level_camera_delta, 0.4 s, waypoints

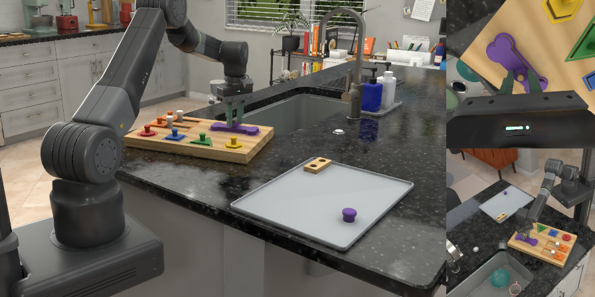R 35 463 1484, -1 100 0, -85 -1 -53, 28. Base. Camera 531, 0 35 94, 100 1 0

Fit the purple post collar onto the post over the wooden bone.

R500504500500500499472 B500500500
